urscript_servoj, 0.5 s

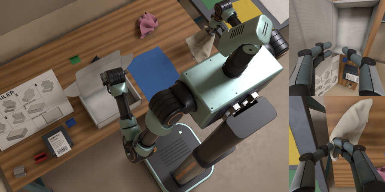R joints 7 27 81 27 -89 -95, 450 -417 932, 0 0 -100, -1 100 0, 0, tips 0 -17 144, 12 0 145, -12 0 146. L joints -10 20 129 17 -97 12, 418 288 1073, 34 0 -94, -94 1 -34, 24, tips 0 21 146, 12 -20 147, -12 -20 147. Torso joints 931. Base. Camera -160 546 2476, 28 -25 -93, -54 -84 6
servoj([0.1209, 0.4652, 1.4140, 0.4630, -1.5473, -1.6543]) # right
rq_move(255) # right
set_thumb([0.000, -0.017, 0.144]) # right
set_index([0.012, 0.000, 0.145]) # right
set_middle([-0.012, 0.000, 0.146]) # right
servoj([-0.1760, 0.3508, 2.2488, 0.3030, -1.6892, 0.2115]) # left
rq_move(206) # left
set_thumb([0.000, 0.021, 0.146]) # left
set_index([0.012, -0.020, 0.147]) # left
set_middle([-0.012, -0.020, 0.147]) # left
set_torso([0.931])
set_base([0.000, 0.000, 0.0000])

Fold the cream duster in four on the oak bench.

servoj([0.1282, 0.5860, 1.5010, 0.5840, -1.6383, -1.6227]) # right
set_thumb([0.000, -0.003, 0.139]) # right
set_index([0.012, -0.008, 0.141]) # right
set_middle([-0.012, -0.011, 0.141]) # right
set_base([0.000, 0.000, -0.0001])
